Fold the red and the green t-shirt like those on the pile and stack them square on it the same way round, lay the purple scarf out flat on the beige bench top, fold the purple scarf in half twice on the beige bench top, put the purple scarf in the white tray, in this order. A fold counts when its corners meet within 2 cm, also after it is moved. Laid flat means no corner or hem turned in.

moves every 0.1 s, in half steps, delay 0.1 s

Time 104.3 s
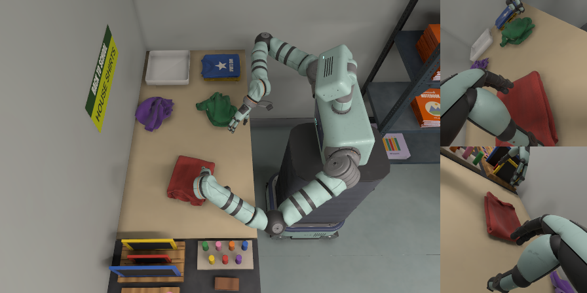C559 R517795454487599489425483436064t513501605i518577606m503578605e550757547 L484795386500600500517500401081t513510603i518411604m503411605e547783340

hold
hold
hold
hold
hold
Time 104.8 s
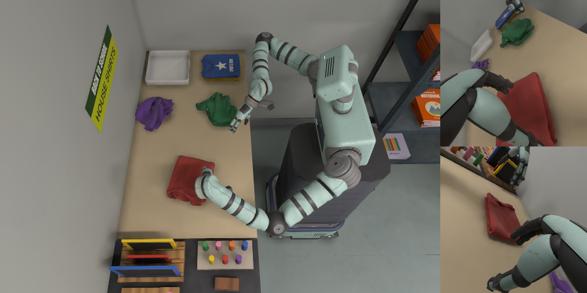C559 R518794453486598489425482436064t513501605i518577606m503578605e550756547 L485794385500600500517500401081t513510603i518411604m503411605e547783340

R497496514499504502500 L483502518
R490498530499508502500 L462512538500498500500
R481500544500512500500 L446520553500496500500
R474500552497516501500 L438528559499494502500
R471500555497518501500 L443532557499494502500
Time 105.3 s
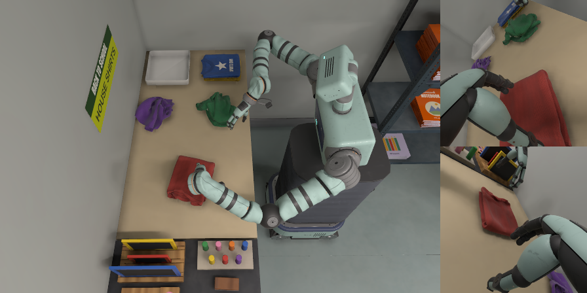C559 R515794459485598490422482441064t513501605i518577606m503578605e554756551 L477797392501600500518500402081t513510603i518411604m503411605e542782348

R473500554499518502500 L450534548499494502500
R473500554499516502500 L462538538499494502500
R473500554499516502500 L474542527499494502500
R471500555499518504500 L484544516
R471502554498520506500 L494546506
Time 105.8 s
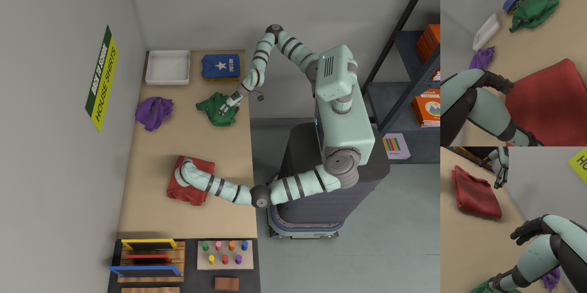C559 R507795475482598490413480455064t513501605i518577606m503578605e563754558 L464808404501600500524500403081t513510603i518411604m503411605e536779365

R471504554498524506500 L501550503499498502500
R469502553500524506500 L504552499
R475500542500520506500 L503544497
R485500526499514504500 L503530499
R494500513 L504514499
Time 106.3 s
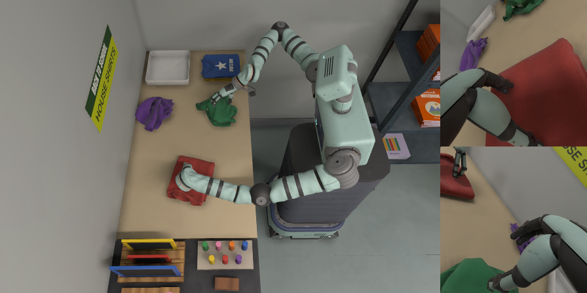C559 R498796489476597493407475473064t513501605i518577606m503578605e570753562 L463822405500600500525499403081t513510603i518411604m503411605e537783367

hold
hold
hold
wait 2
R501496496
R502496494 L505496498
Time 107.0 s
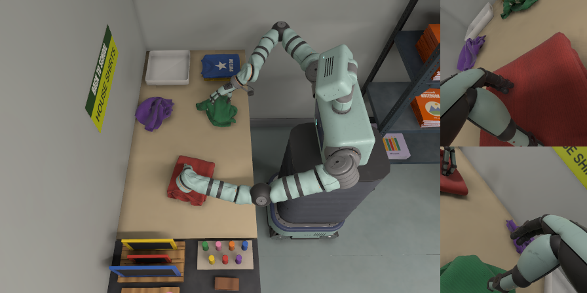C559 R497797491475597493406474476064t513501605i518577606m503578605e570754563 L463825405500600500525499403081t513510603i518411604m503411605e537784368

hold
hold
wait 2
L503498497
hold
L504498499
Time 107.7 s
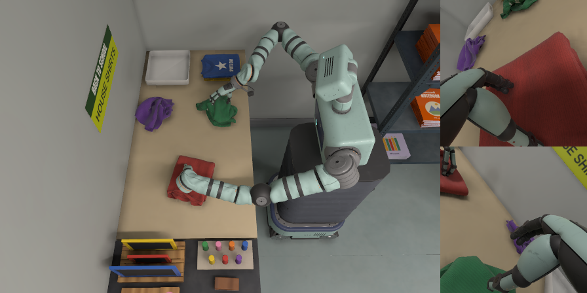C559 R497797491475597493406474476064t513501605i518577606m503578605e570754562 L463825405500600500525499403081t513510603i518411604m503411605e537784368

L504500499
hold
hold
L504498499
L504500499
hold
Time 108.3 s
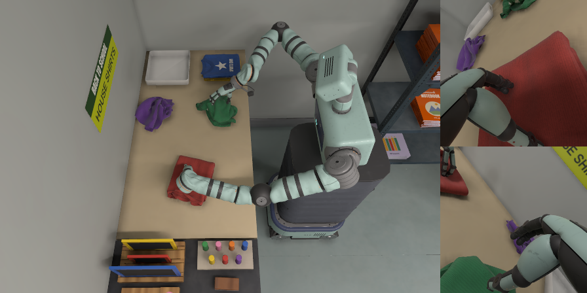C559 R497797491475597493406474476064t513501605i518577606m503578605e570754562 L463825405500600500525499403081t513510603i518411604m503411605e538785368

L503498499
L503498499
hold
L505500498
hold
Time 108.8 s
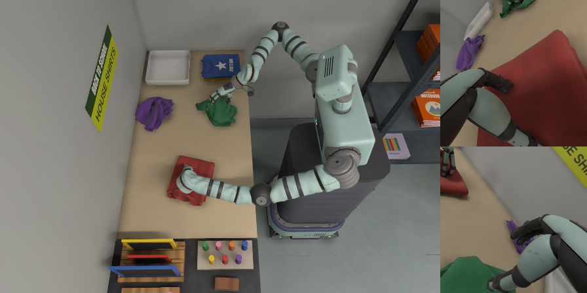C559 R497797491475597493406474476064t513501605i518577606m503578605e570754562 L463826405500600500525500403081t513510603i518411604m503411605e537785368

L503498499
L503498499
hold
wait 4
L504498499
L508500501502494501500
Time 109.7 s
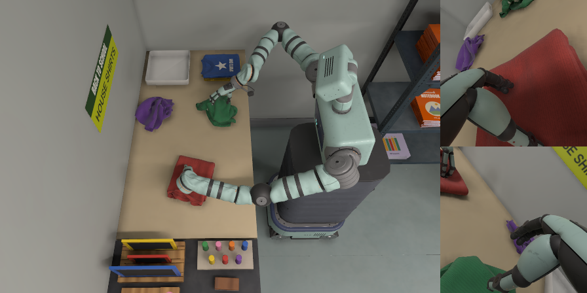C559 R497797491475597493406474476064t513501605i518577606m503578605e570754562 L463827405500600500525500403081t513510603i518411604m503410605e538785368

L513500500502488501500
L518500502500482500500
L522498503500478500500
L522498503500478500500m501500501
L522498503500478500500
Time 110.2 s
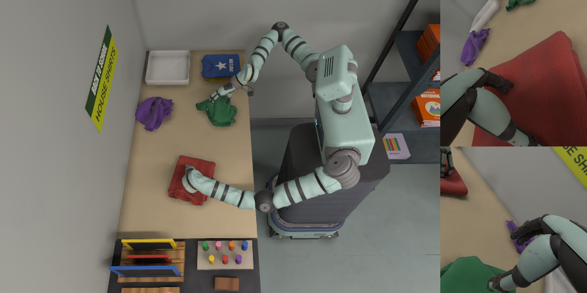C559 R497797491475597493406474476064t513501605i518577606m503578605e570754562 L466827405500600500537500407081t512510603i518411604m503410605e542792363

L522498503500478500500
L522498503500476500500
L522498503501476498500m501502500
L522498503501478498500
L522500503500478500500m500503500
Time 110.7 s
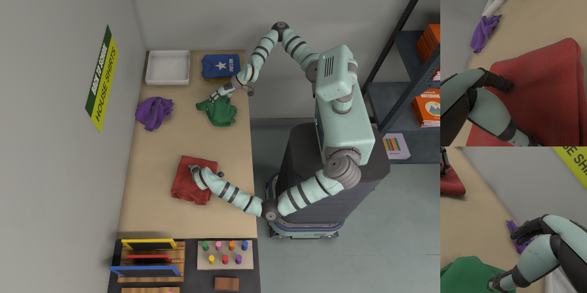C559 R497797491475597493406474476064t513501605i518577606m503578605e570754562 L472827407500600500559500419081t512510603i518411604m504409605e549800356

L520498503500478500500
L521498501500478500500
L521498501500478500500
L516498501500482500500m500502500
L513498500501488498500
